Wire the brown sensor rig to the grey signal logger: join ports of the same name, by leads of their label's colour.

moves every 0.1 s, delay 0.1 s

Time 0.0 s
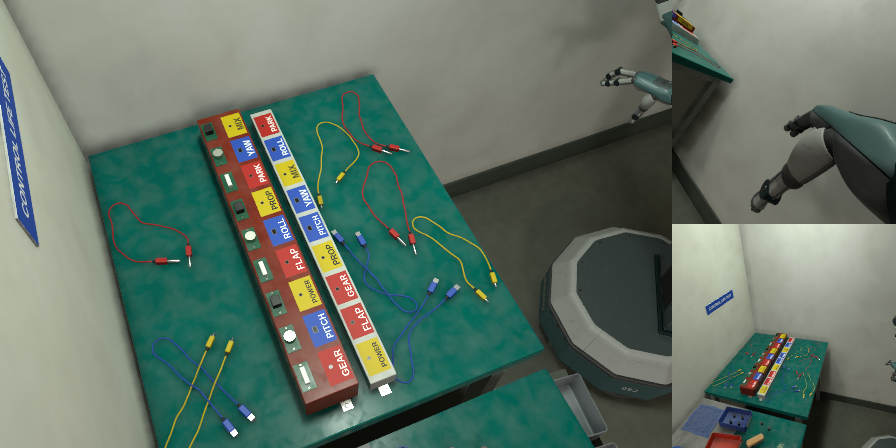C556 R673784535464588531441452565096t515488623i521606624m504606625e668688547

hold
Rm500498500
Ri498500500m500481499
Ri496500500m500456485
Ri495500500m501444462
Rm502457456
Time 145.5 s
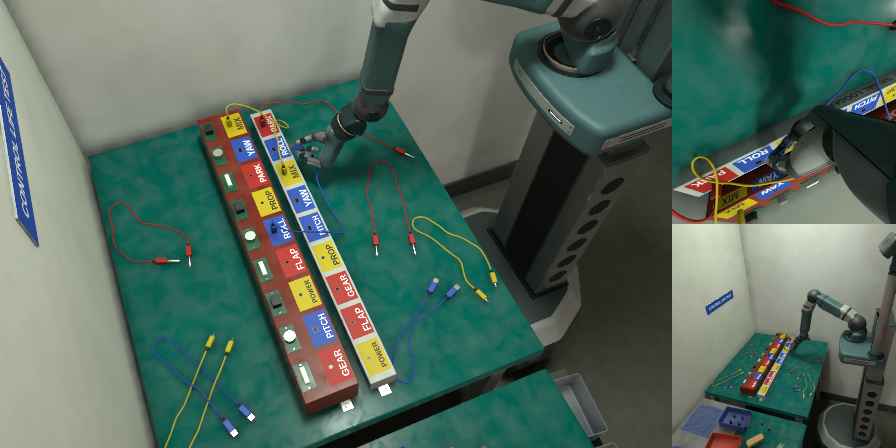C556 R475787497418538543501576434001t517536624i516558626m507545563e537657493

R495486504489513500500
R495486504489514500500
R494488505488514500500
R493488504489514501500
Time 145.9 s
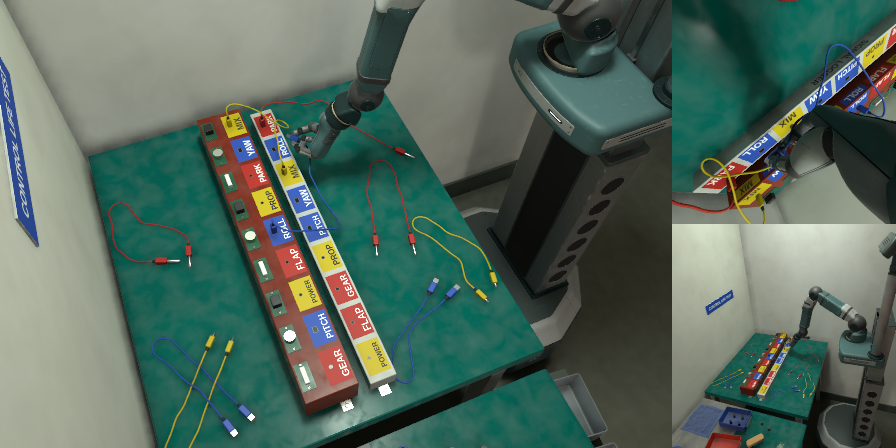C556 R473781499427545552485563424001t517536624i516558626m507545563e539652494

R493489504489513501500
R494490503489513501500
R493492503488514501500
R492493503488514501500
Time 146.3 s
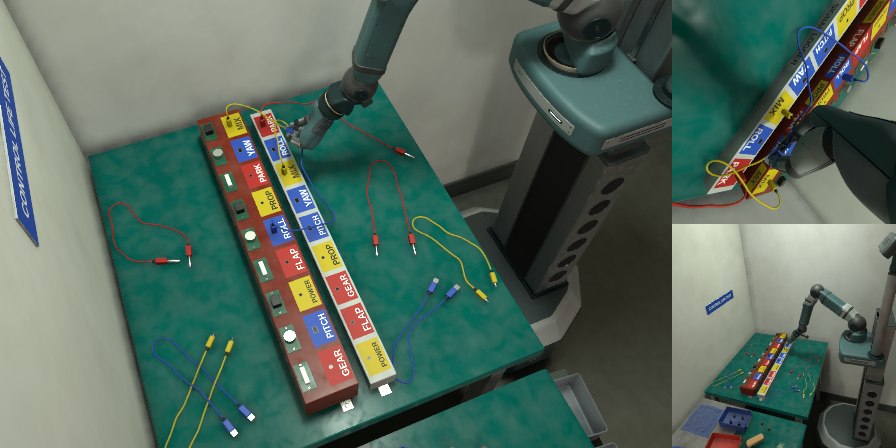C556 R470776501438554557468549419001t516536624i516558626m507545563e541649496

R492495503488513501500
R491496502488513501500
R491497502488513501500
R490498502488513501500
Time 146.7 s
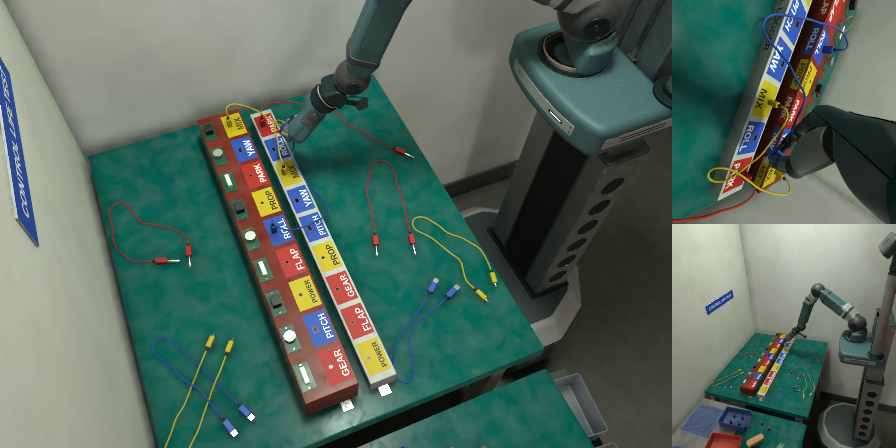C556 R468774502448563558453535419001t516536624i516558626m507545563e541648497

R490500502488513501500
R491501501488512501500
R491502501488512501500
R491503501488513501500
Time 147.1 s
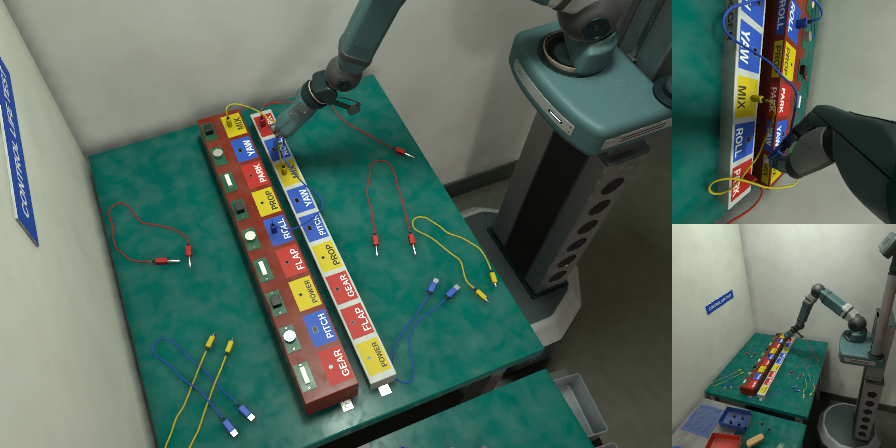C556 R463774503460574554435518426001t516536624i516558625m507545563e540649498

R491504501487513502500
R492505501488513502500
R494505501488512501500
R494505501488512501500
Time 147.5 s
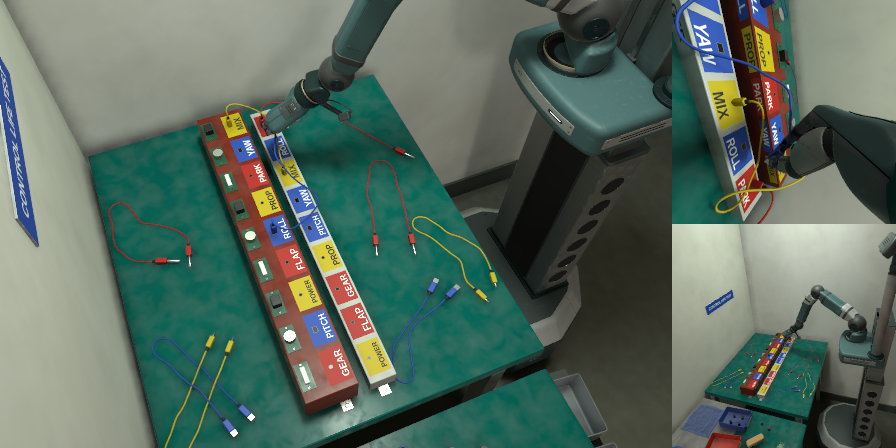C556 R460776503468582547423505437001t516536624i516558625m507545563e539652499

R495506501487513502500
R497507501487513502500
R498507501488512502500
R499508501489511501500
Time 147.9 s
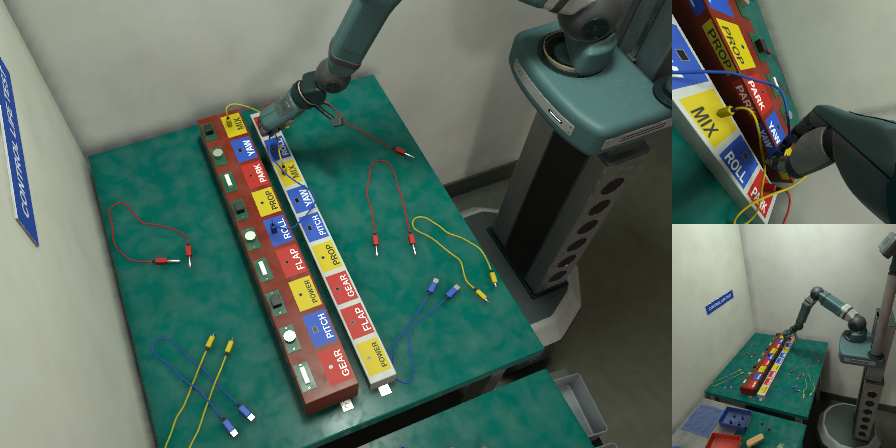C556 R458780503475590534411492456001t516536624i516558625m507545563e537655501

R502514500493507501500
R503518500
R502512500
R501504500
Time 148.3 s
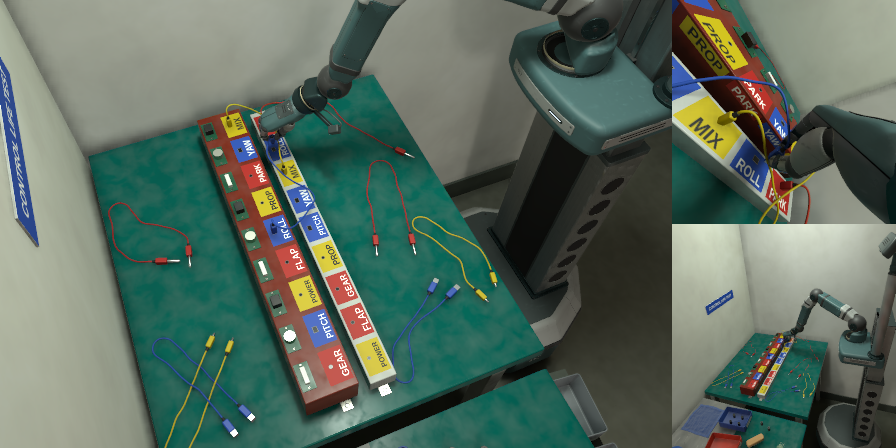C556 R458784503477593527407486467001t516536624i516558625m507545563e535660501

hold
hold
R501493500505495497500
R503486499511489495500
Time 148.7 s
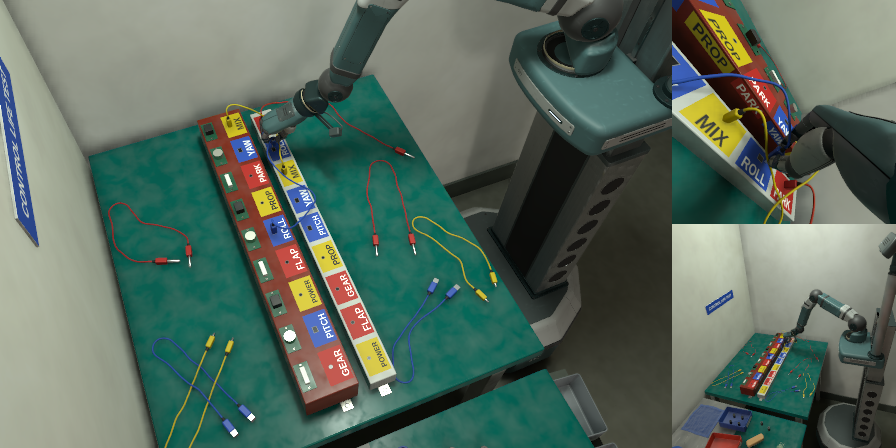C556 R459786503477593527407486467001t516536624i516558625m507545563e535661501

R504483499512487494500t500512496i502487496
R505485499512487494500i502488496
R505486499512486494500
R506487499512486495500t500511496
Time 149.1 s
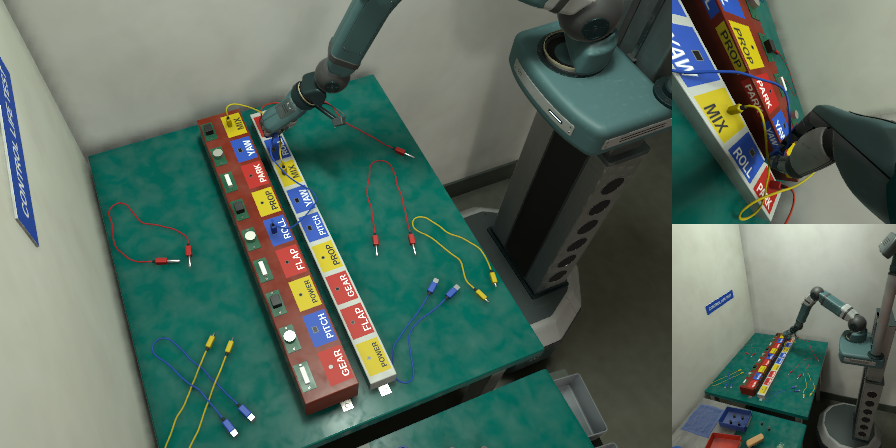C556 R460780503478589539414501449001t516536624i516558626m507545563e538654500

R507489498511486495500
R508492498511487494500
R510495499510486494500i502489496
R512498498510486495500
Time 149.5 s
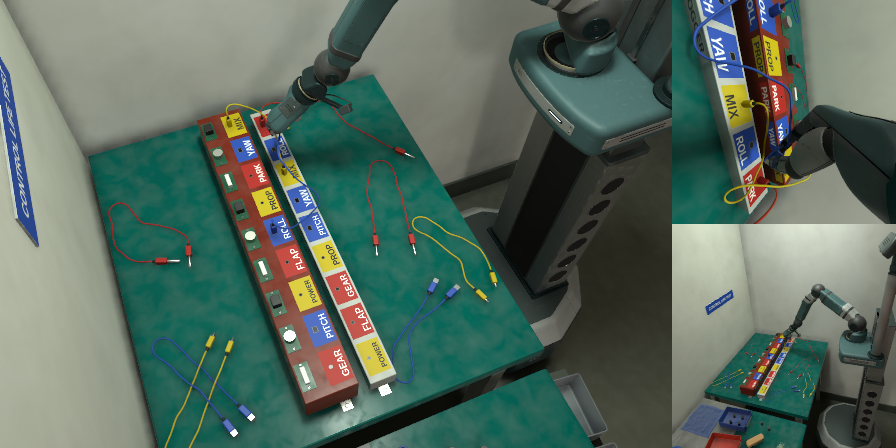C556 R463775503476584548425515435001t516535624i516558626m507545563e541649499

R514501498510486495500
R515504497510485494500
R516506497510485494500
R517509497509485495500
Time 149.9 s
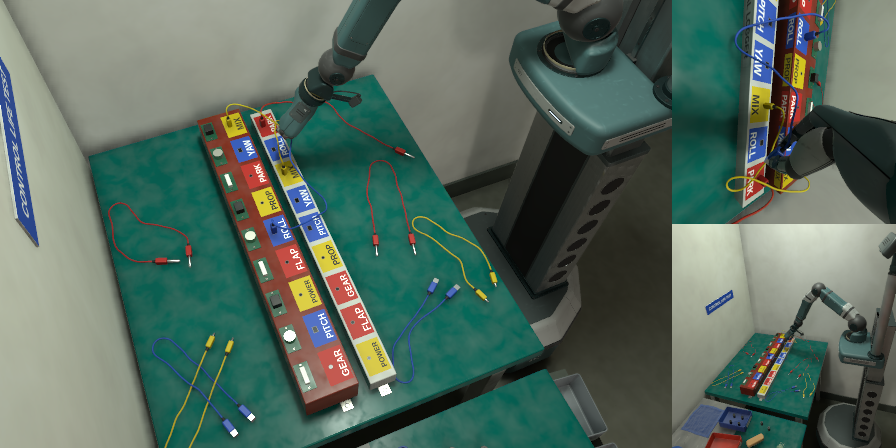C556 R469775502470577556445534423002t516535624i516558625m507545563e542646498

R518511497509485495500
R518512497509485495500
R517513497508485495500
R516514497508484495500
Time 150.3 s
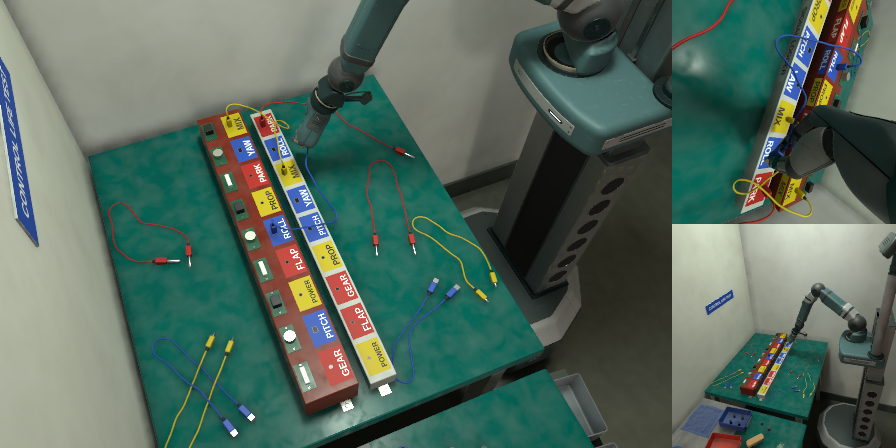C556 R476779501462572558467548419001t516535624i516558625m507545563e542647496

R515514496508484495500
R513514496507484495500
R511514497507484495500
R509513497507484495500
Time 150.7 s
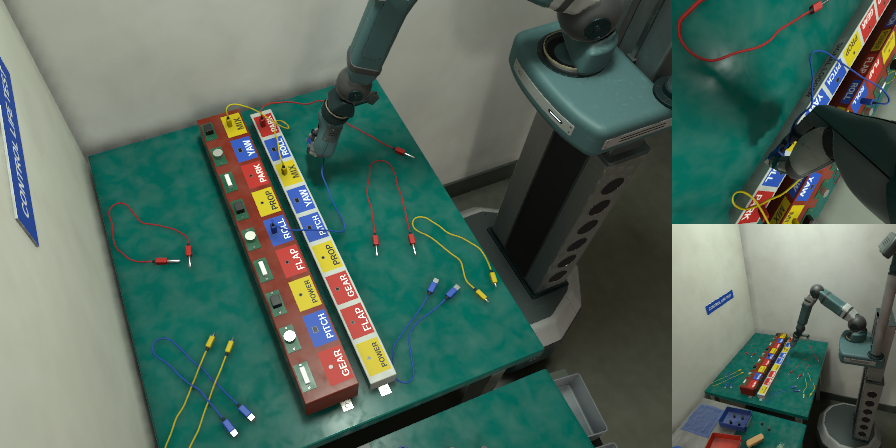C556 R483785499453568556491560420001t516535624i516558625m507545563e540650494

R505511497507484495500
R502511497507483495500
R498510496506484496500
R494509496505486496500
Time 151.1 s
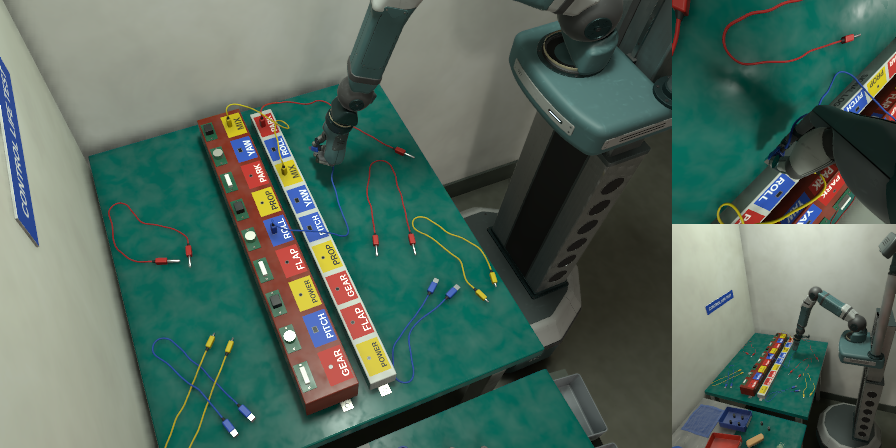C556 R485791498444566550515568428001t516535624i516558625m507545563e539653493

R487508496503491497500
R483507495
R488504496
hold
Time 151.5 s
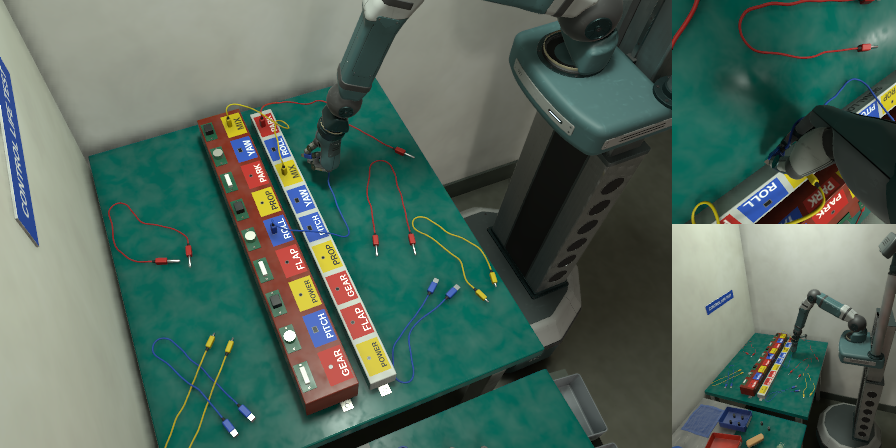C556 R480795496440566546528570435001t516535624i516558625m507545563e536658492

R500500500500500501500
hold
hold
R495500498
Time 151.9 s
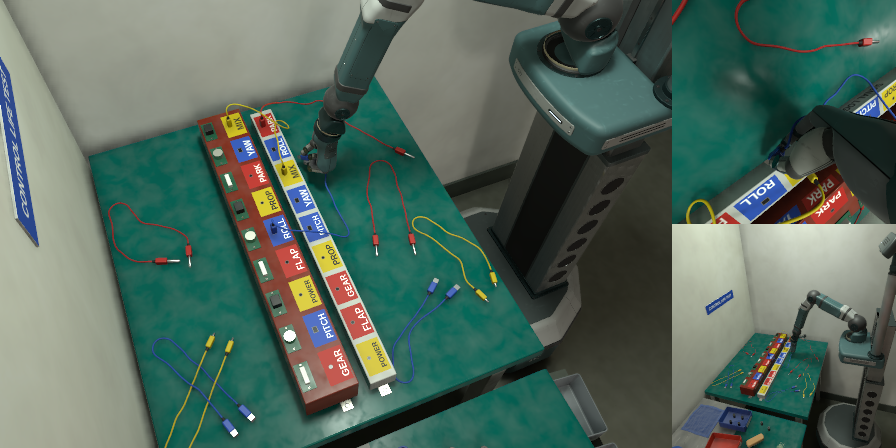C556 R479795496440566545527571435001t516535624i516558625m507545563e536659492

R491501496500499501500
R493502496501495505500
R498502498502491509500
R501502500503489512500
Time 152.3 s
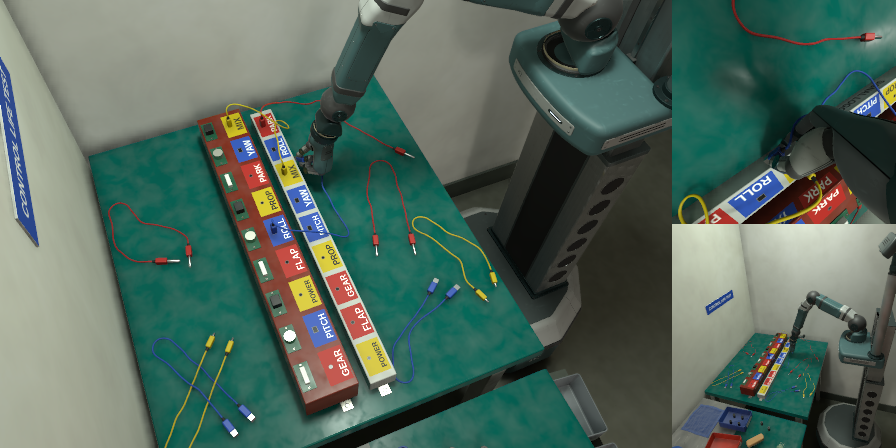C556 R476795494436563544527572436001t516535624i516558625m507545563e536660491

R501502500504489512500
R501503500505489512500
R501503499505489511500
R500502499506489511500
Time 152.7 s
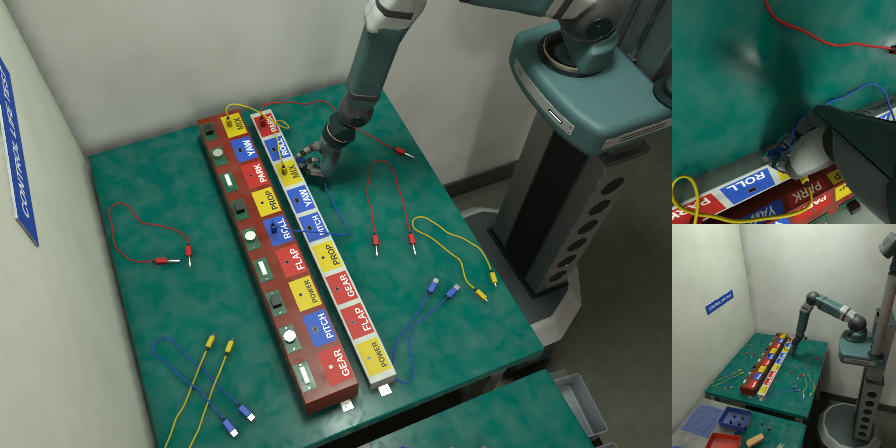C556 R476796494420548535524580445001t517536624i516558625m507545563e535662491

R499503500507489511500
R500504500507489510500
R500504499508489510500
R499504499509489509500
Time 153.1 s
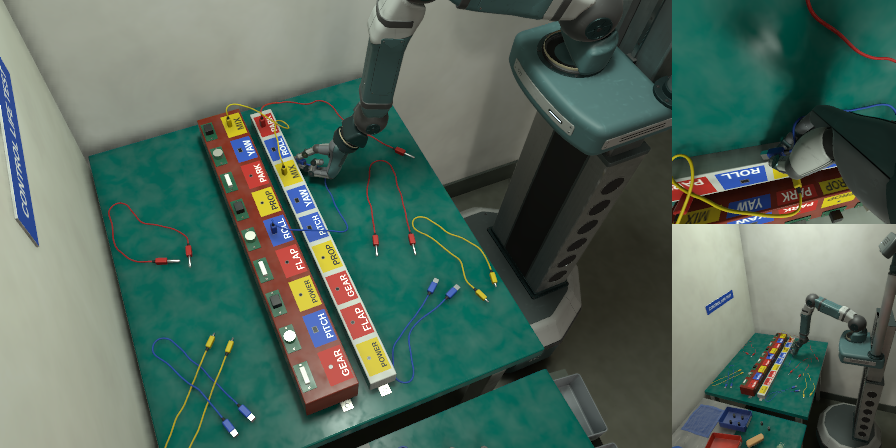C556 R476796494410534527519587455001t517536624i516558626m507545563e534666492

R498503499509490508500
R498502499505494505500
R498500499502498502500
hold
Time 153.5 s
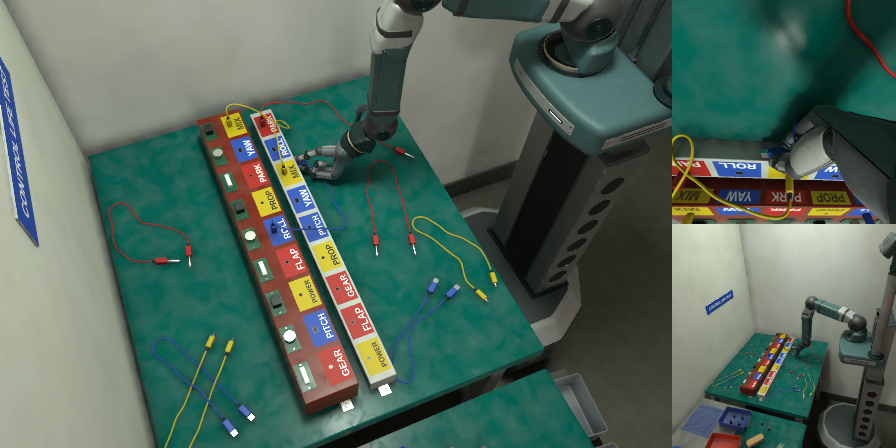C556 R476797494403520516514594468000t517536624i516558626m507545563e532671492

R497500498
R497499498t499512497i502487496
R499494498t499513496i502486495
R501489499i502485495
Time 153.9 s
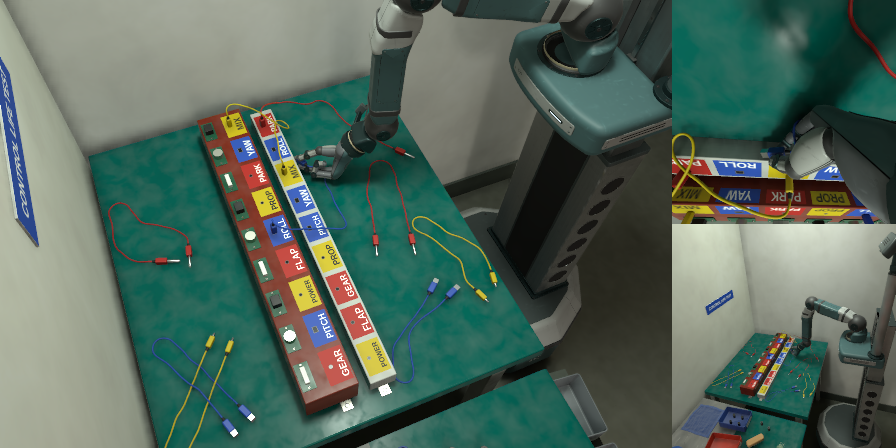C556 R476797494403519515514594469000t517537624i516559626m507545563e532671492

R502486500
R502486500
R502492500
hold
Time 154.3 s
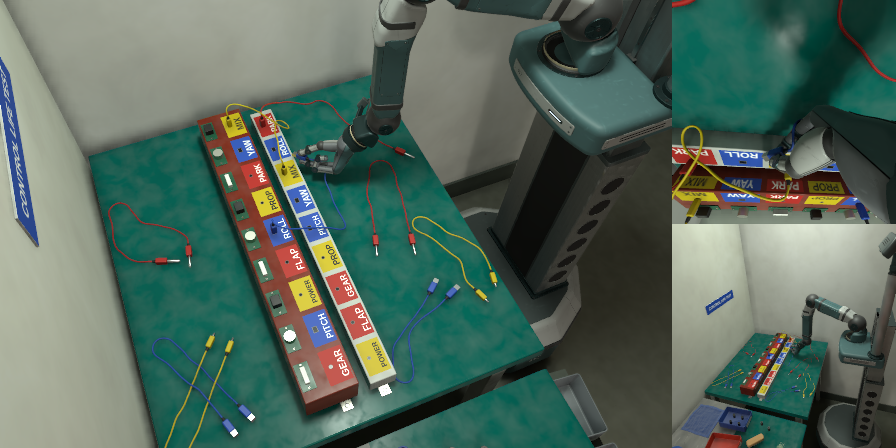C556 R477792494403519515513594469000t516536624i516558626m507545563e534666492

hold
hold
R497495501494506500500
R495489502489511500500
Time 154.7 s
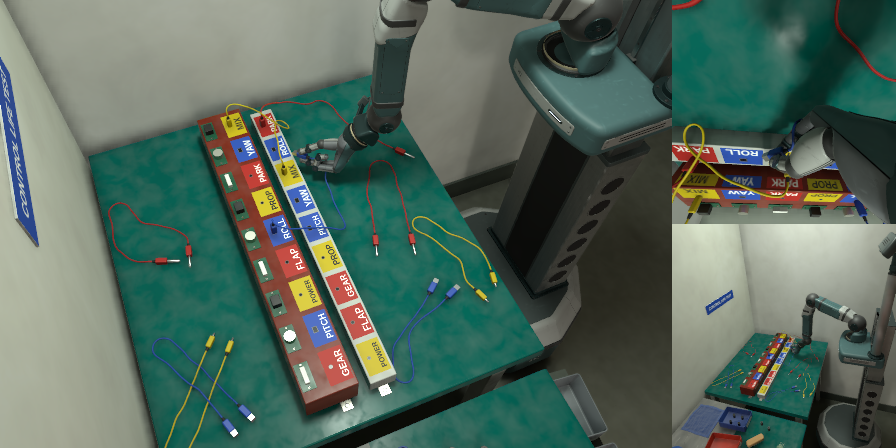C556 R478791494403519515513594469000t516536624i516558626m507545563e534665492

R494487503488513499500
R494488503487513499500
R493488502487513500500
R494489502488513500500
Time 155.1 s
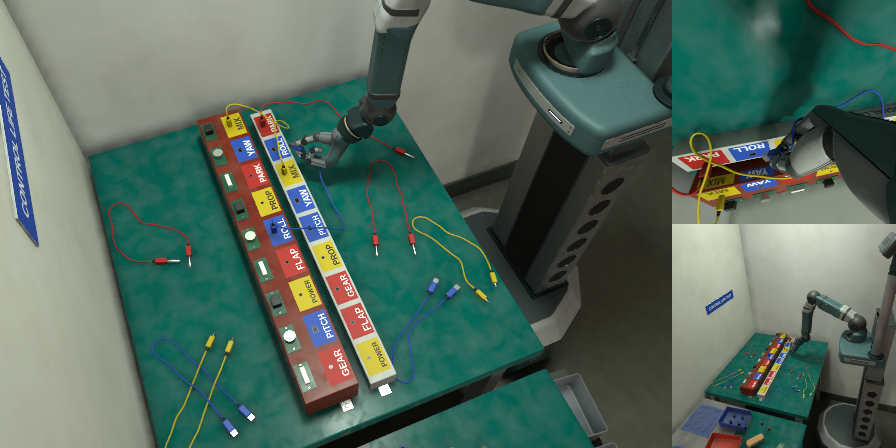C556 R475786496407524529507587451000t516536624i516558626m507545563e536660493

R494489503488513499500
R494489503487513499500
R493489503487513500500
R493490503488513500500
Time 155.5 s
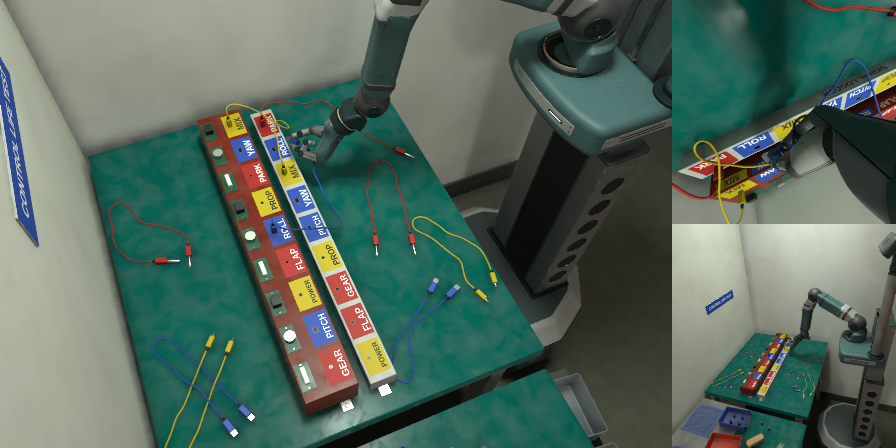C556 R472781497416533543494574433000t516536624i516558626m507545563e538655493

R493491502488513499500
R493491502487513499500
R493492503488513500500
R493492503488513500500
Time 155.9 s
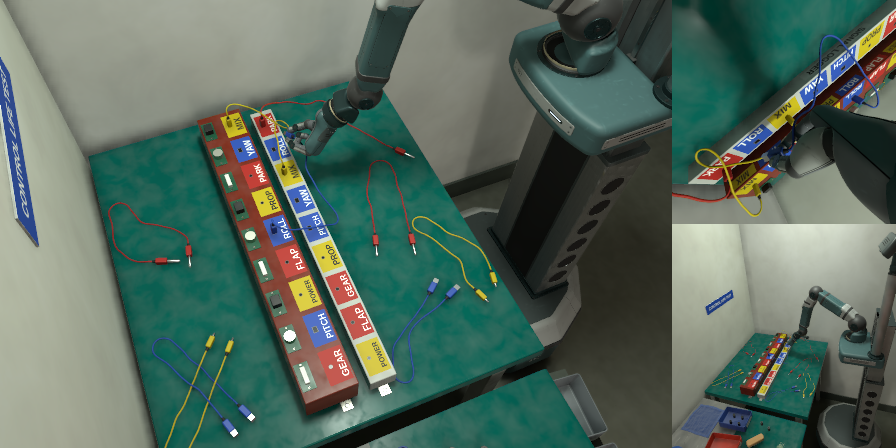C556 R470778499426543552480560423000t516536624i516558626m507545563e539652494

R493493503488513500500
R493494503487513500500
R493495503487513500500
R493495503488513500500
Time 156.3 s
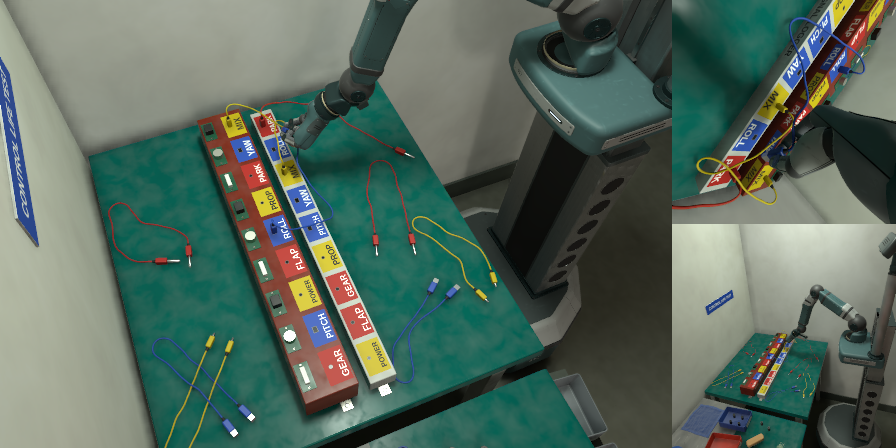C556 R467775501437553557464545418000t516536624i516558626m507545563e540650496

R493496503488513500500
R493498502488513500500
R492499502488513500500
R493499503488513500500
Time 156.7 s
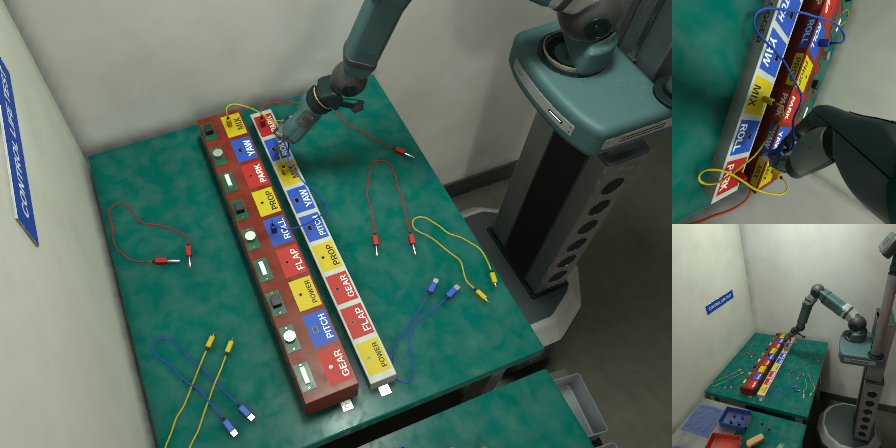C556 R464774502449564557448530420000t516536624i516558626m507545563e540649497

R493500503487513500500
R493501503487513500500
R493502503488513500500
R493502502488513501500
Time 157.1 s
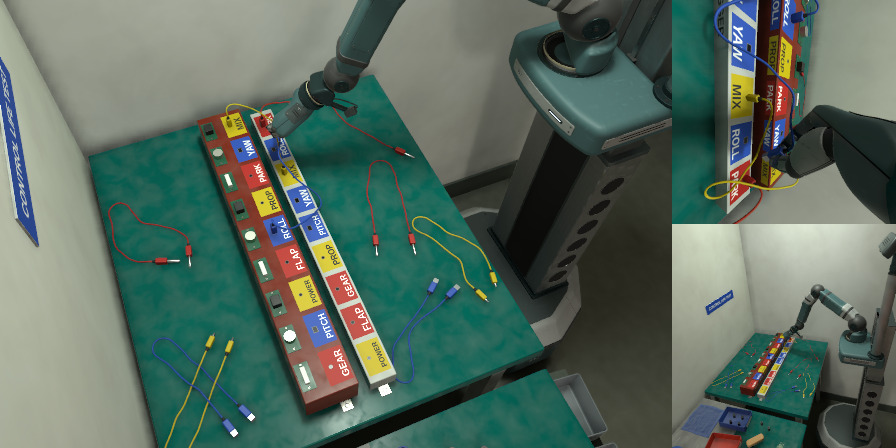C556 R462775503460575553432515428000t516536624i516558626m507545563e540650498

R494503502487513501500
R495503503487513501500
R495504503488513500500
R495504502488513500500
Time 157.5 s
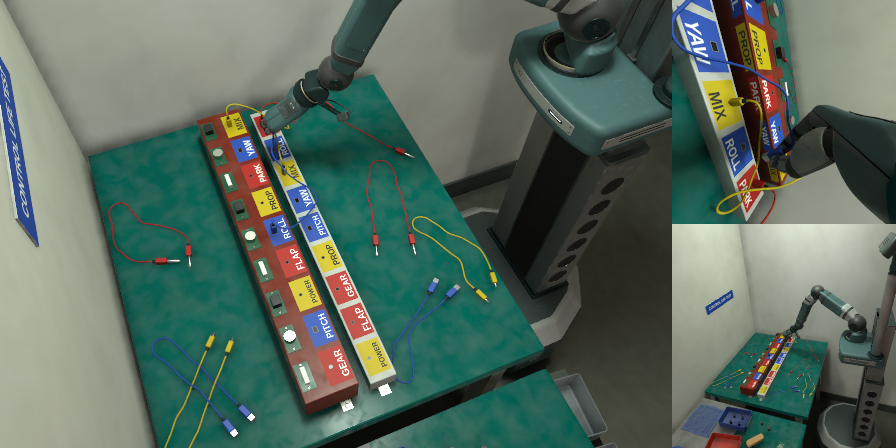C556 R459777504470584544419502441000t516536624i516558626m507545563e539652500

R496504502488513501500
R497505502488513501500
R498506502487513501500
R499505502487513501500
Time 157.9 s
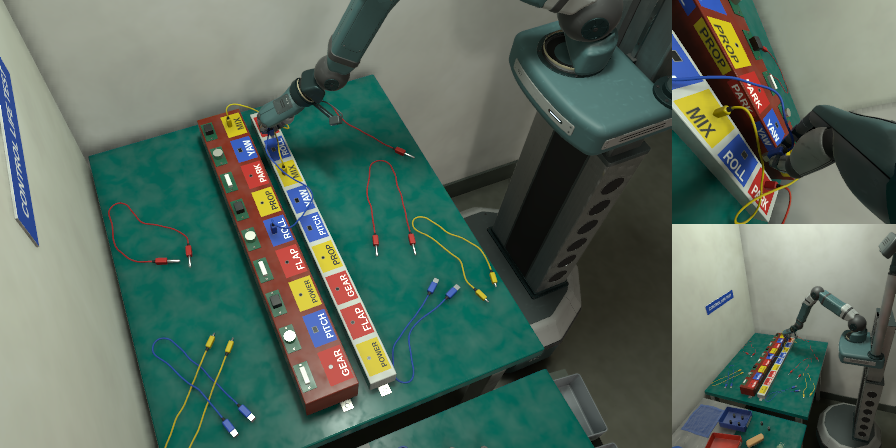C556 R458779504477592533409492459000t516536624i516558626m507545563e538654501

R499505502488513501500
R500507501489512501500
R501513500493507501500
R502517499
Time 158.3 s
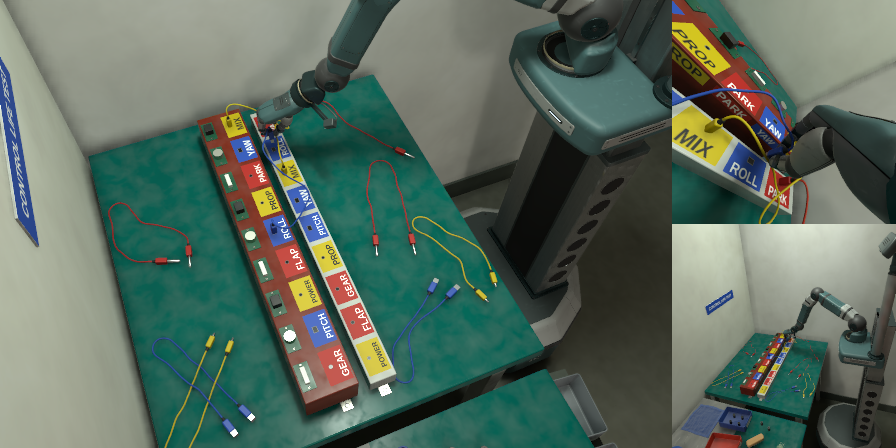C556 R458782504481596520404485478000t516536624i516558626m507545563e537657502

R502513499
R501504500500500500500
hold
R500500500
